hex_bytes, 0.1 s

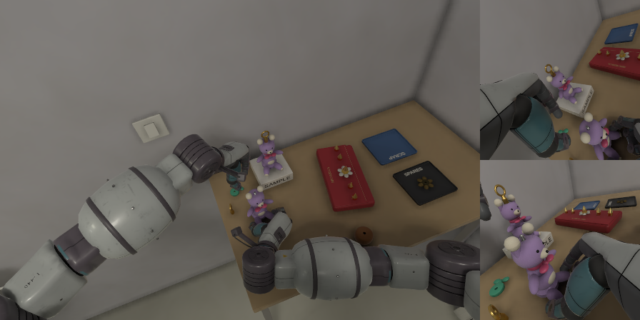R -60 854 452, -36 71 61, 86 -1 52, 39, tips 23 18 153, 22 99 154, 9 55 79. L -112 691 507, 0 100 0, -35 0 -94, 19, tips 21 -31 153, 23 -86 155, 9 -54 93. Base. Camera 872, -13 76 63, 99 16 0

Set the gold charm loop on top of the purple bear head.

800800800800800800CDF80080080080080080080080080078982A82E8017FD957D89800800800800800800800800800800800800
